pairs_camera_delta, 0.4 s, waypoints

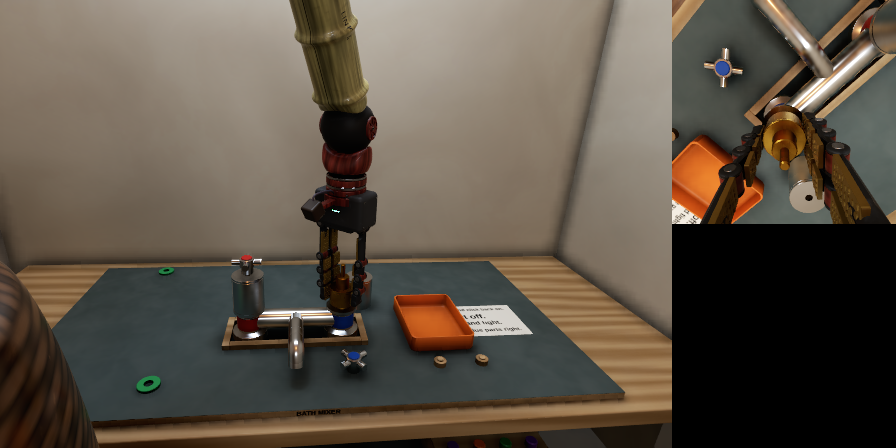R 12 113 712, -2 94 35, -81 -22 54, 41. Base. Camera 448, 3 -94 -34

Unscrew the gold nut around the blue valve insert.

position x=-2 y=+0 z=-2 rotation rx=+1.2 ry=-51.1 rz=-19.1 grip=-9 | base forward=+0 left=+0 turn_left=+0.0
